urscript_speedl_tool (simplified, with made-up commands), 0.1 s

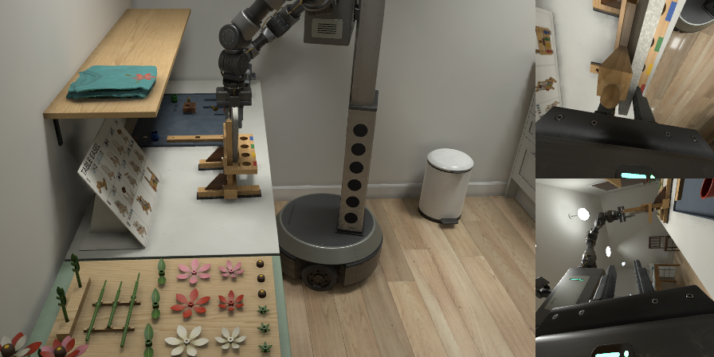R -88 805 2283, 11 -24 -96, -9 96 -25, 31. L -106 708 1552, -2 100 0, 100 2 8, 29. Base. Camera 1734, 0 51 86, 100 -1 0

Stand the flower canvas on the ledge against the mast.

right: speedl(in_tool([0.000, 0.000, 0.000, 0.00, 0.00, 0.00]), a=5)
right: rq_move(182)
left: speedl(in_tool([0.003, 0.001, -0.014, 0.00, 0.00, 0.00]), a=5)
left: rq_move(186)
set_base([0.000, 0.000, 0.00])
